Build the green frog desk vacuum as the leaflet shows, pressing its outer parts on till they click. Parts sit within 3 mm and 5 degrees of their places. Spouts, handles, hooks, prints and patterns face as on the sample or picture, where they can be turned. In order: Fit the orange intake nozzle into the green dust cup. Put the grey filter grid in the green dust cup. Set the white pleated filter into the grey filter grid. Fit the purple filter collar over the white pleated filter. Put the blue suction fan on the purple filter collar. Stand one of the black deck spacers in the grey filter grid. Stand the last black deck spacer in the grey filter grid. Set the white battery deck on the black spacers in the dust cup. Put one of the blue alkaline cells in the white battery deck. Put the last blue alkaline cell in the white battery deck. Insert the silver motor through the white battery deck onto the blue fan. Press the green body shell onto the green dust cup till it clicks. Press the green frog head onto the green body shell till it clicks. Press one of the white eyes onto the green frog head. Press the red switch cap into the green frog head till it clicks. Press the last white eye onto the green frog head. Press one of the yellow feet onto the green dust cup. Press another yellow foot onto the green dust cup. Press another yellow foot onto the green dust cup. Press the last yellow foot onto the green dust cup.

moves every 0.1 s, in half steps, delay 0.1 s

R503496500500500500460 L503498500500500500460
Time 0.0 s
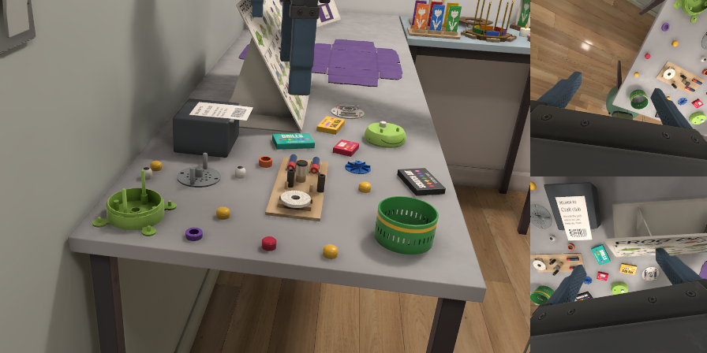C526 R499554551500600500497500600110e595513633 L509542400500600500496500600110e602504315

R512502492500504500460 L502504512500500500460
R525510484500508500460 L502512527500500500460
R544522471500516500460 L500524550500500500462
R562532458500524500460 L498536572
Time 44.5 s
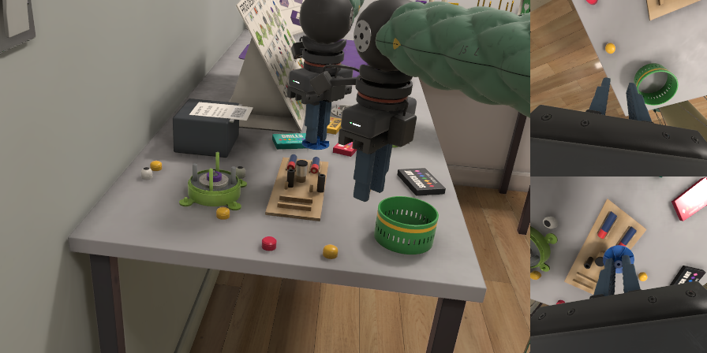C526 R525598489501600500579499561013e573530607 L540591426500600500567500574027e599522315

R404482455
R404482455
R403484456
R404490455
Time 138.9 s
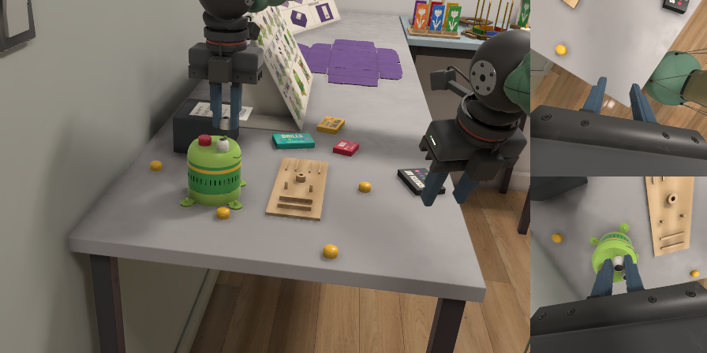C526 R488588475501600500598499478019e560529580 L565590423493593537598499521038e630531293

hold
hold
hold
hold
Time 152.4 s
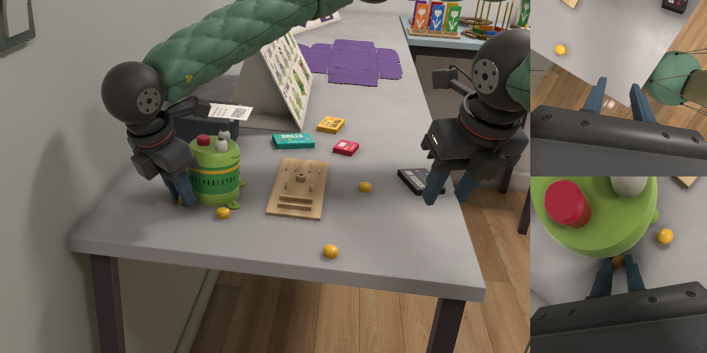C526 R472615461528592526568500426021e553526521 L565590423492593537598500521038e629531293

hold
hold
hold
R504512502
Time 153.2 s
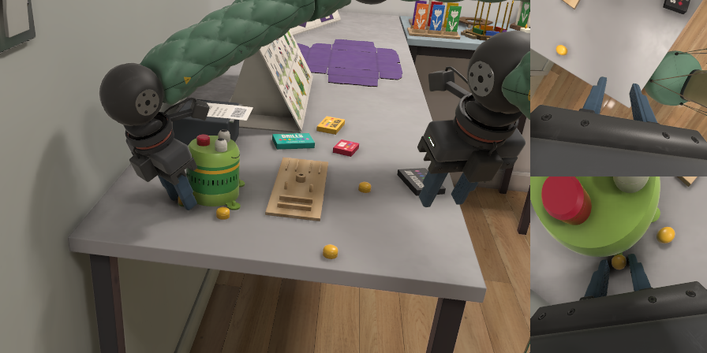C526 R472616461528592526568500426031e553526521 L564591423493593537598499521038e629531293

hold
hold
R501494502
R497478497
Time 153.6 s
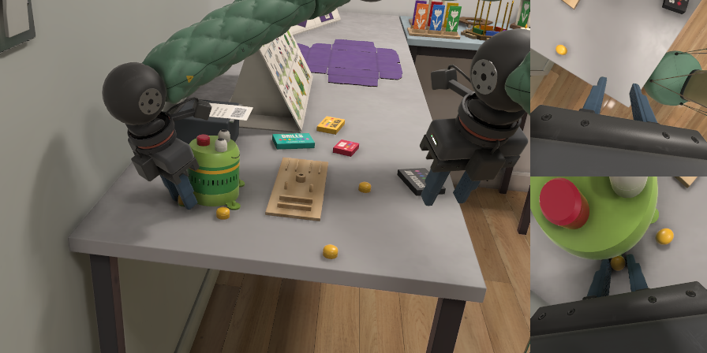C526 R472616461528593526568500426026e553526523 L565590423493593537598499521038e630531293

R498462488497500503500
R515456469492500506500
R538462452491500511512
R560472441486500514500
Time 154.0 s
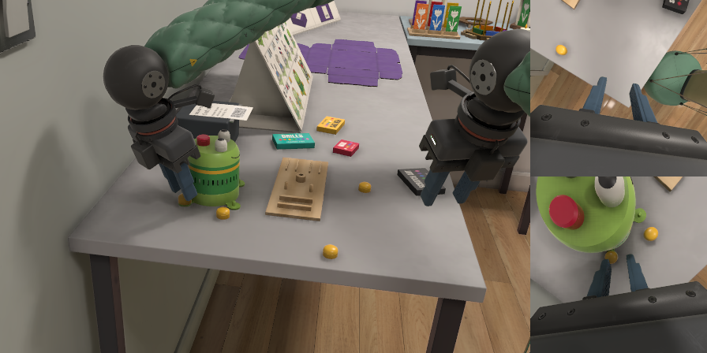C526 R475608454523595522568500426026e553519525 L565590423493593537598499521038e630531293

R578482437484500516500e501468526
R591492449484500516500e503468537
R596494468483500517500e503466550
R601494498483502517500e507466573
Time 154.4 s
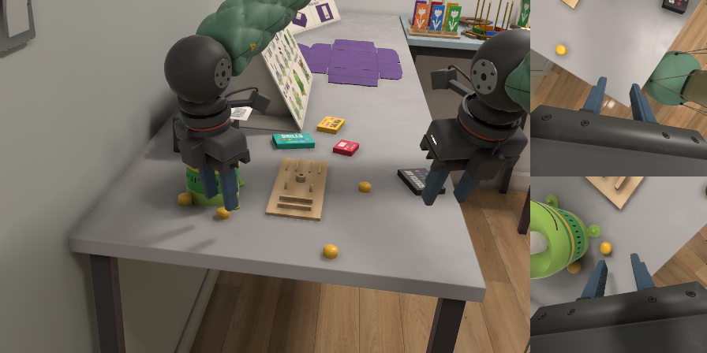C526 R491606443512598512568500427038e553510533 L565590423493593537598499521038e630531293

R603492523484502516500
R599492542484500516500
R595492553483500517500
R591494562482500515500
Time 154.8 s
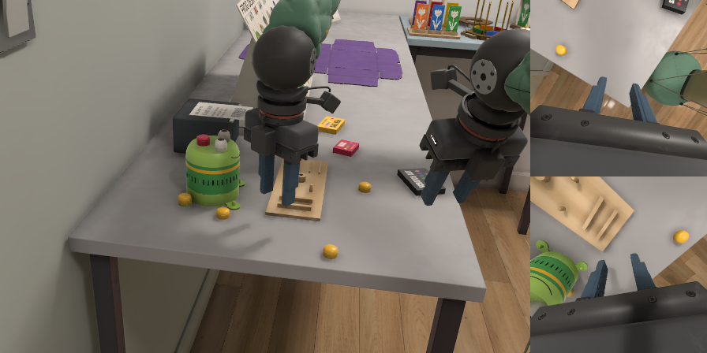C526 R512605448499600500568501426038e556499553 L565590423493593537598499521038e630531293

R584494565483500514500
R581494568484500516500
R582494569484500516500e534484589
R582494569484500516500
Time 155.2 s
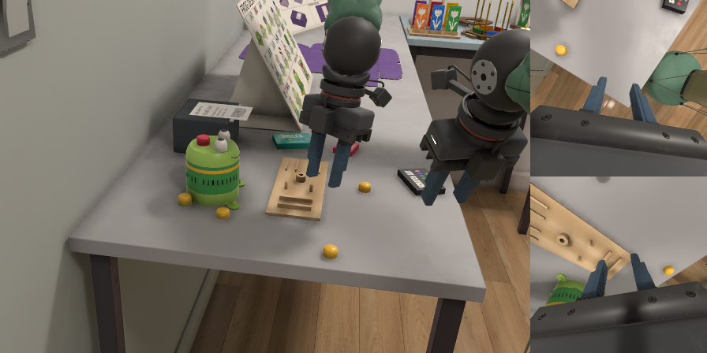C526 R533603464485598486568500426038e566491581 L565590423493593537598499521038e630531293

R579500569486500514500
R571508563486500514500
R561516551489500512500e526528565
R540524532491500508500e514530541
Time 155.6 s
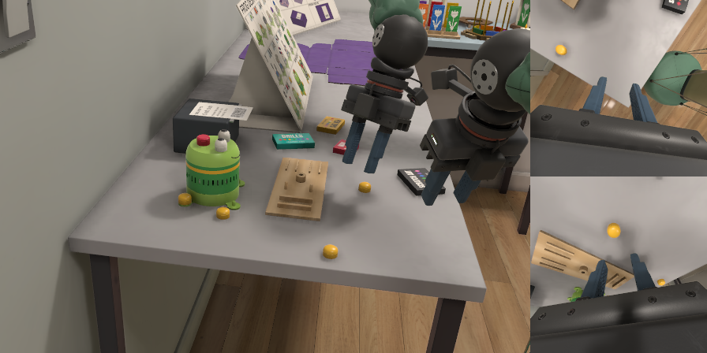C526 R547604476475594477568500426038e572492597 L565590423493593537598500521038e630531293

R517524514495500504500
R508516506498500501500
hold
hold
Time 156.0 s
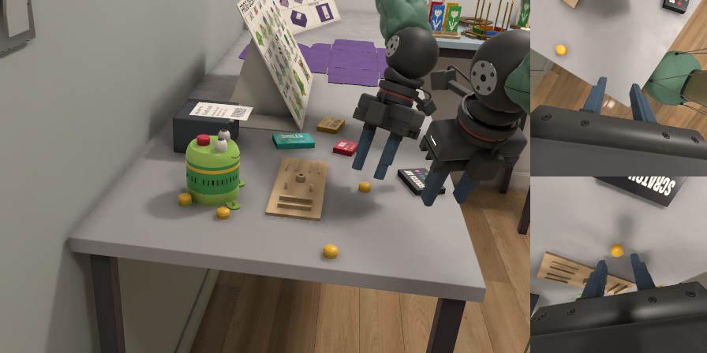C526 R550609479472593474568500426038e575497603 L565590423493593537598499521038e630531293

hold
hold
hold
R500498500
hold
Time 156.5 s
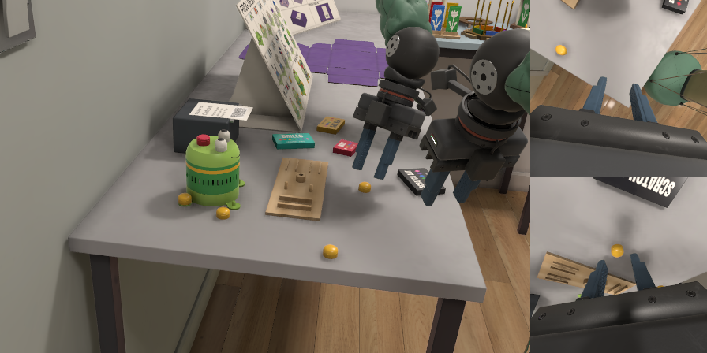C526 R551609479472593474568500426038e575497603 L565590423493593537598499521038e630531293

hold
hold
R501512502
R500528500
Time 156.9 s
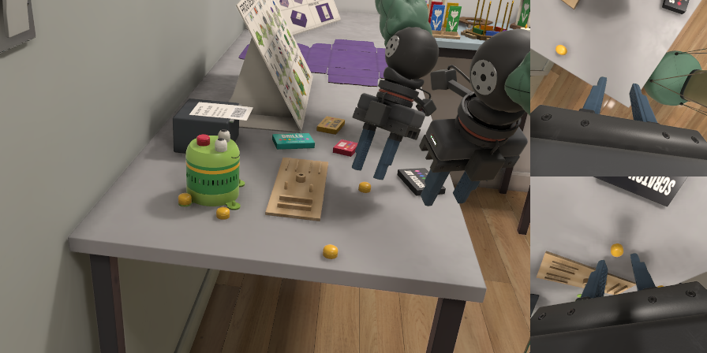C526 R550609478472593474568500426038e574497603 L565590423493593537598499521038e630531293

R500532500
R501526502e489520491
R503512503
R503502503
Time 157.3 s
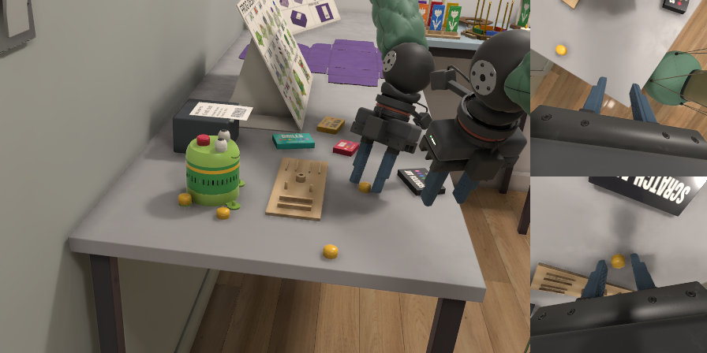C526 R550616478473593474568500426038e573502602 L565590423493593537598499521038e630531293

hold
R501498502500500500462
hold
hold
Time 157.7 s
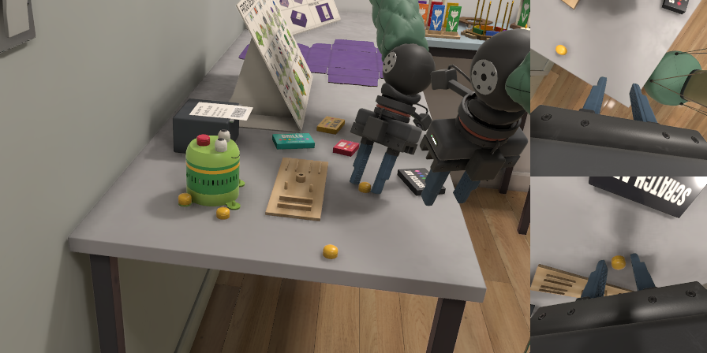C526 R550616478473593474568500426032e573502602 L565590423493593537598499521038e630531293

hold
hold
hold
R497482503
R487466503
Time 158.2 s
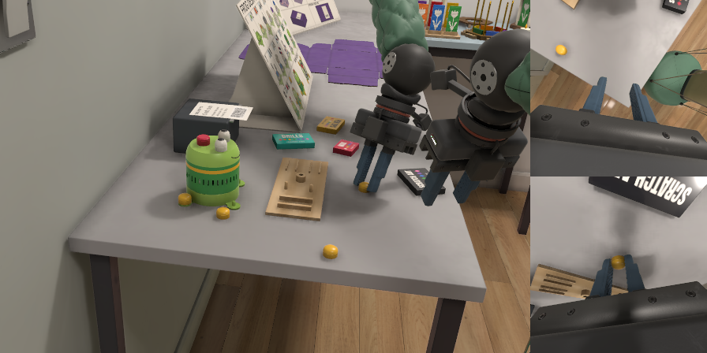C526 R550616478473593474568500426020e573502602 L565590423493593537598499521038e630531293

R460460505e505472496
R430464510e503474495
R410472511500502500500e498482488
R403480512e494494487
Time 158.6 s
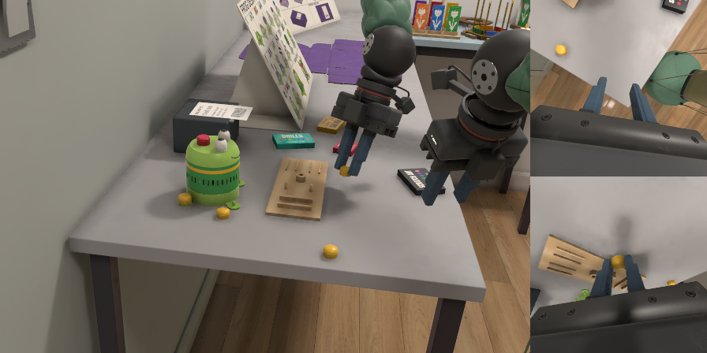C526 R538608480473593475567500426020e574496602 L565590423493593537598499521038e630531293

R397486511e489502481
R396488510e486508480
R396492510500502503500e481516474
R400498509e478524471
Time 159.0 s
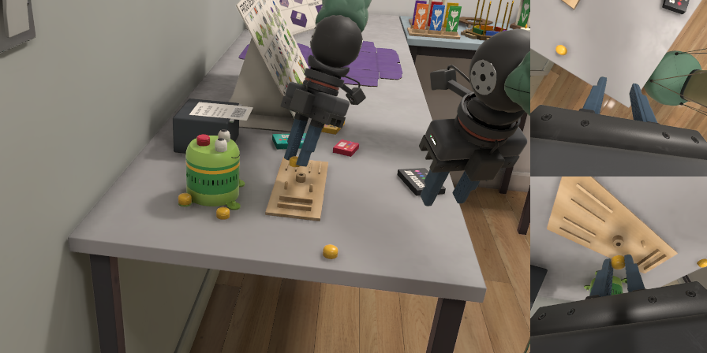C526 R512606482472593475567500425020e572495599 L565590423493593537598499521038e630531293

R416510506e477530470
R432518503e476534468
R456522498
R481522496
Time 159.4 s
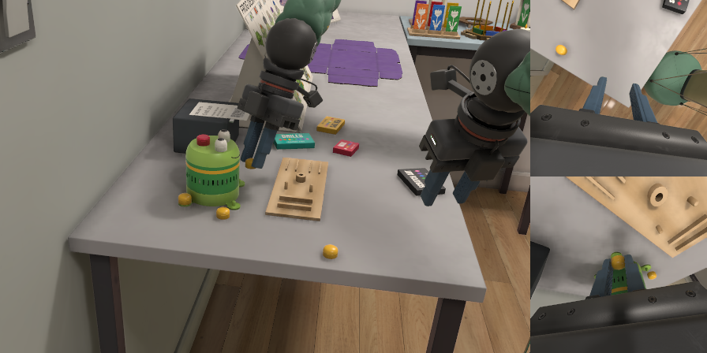C526 R498609482472593475566500425020e570499595 L565590423493593537598499521038e630531293

R496514498
hold
hold
hold
R496500495
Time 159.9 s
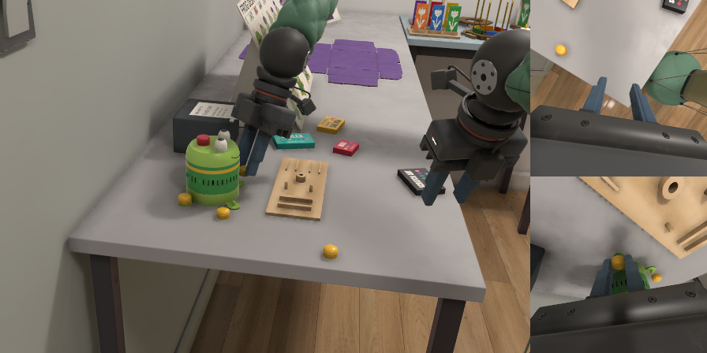C526 R496612482472593475566500425020e568501593 L565590423493593537598499521038e630531293

R489500491
R489500491
R495500494
R499502498
